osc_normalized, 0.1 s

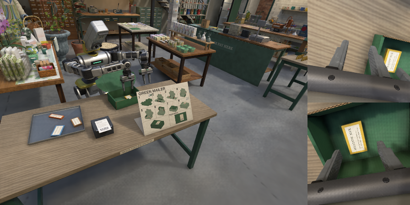R 474 67 121, 9 -1 -100, -15 -99 0, 68. L 543 221 161, 30 -5 -95, -15 -99 0, 40. Base. Camera 1441 -654 806, -56 61 -56, 70 71 7

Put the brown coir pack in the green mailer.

[0.001, -0.177, 0.006, 0.000, 0.000, 0.000, -0.24, 0.000, 0.000, 0.000, 0.000, 0.000, 0.000, 0.28, 0.000, 0.000, 0.000]
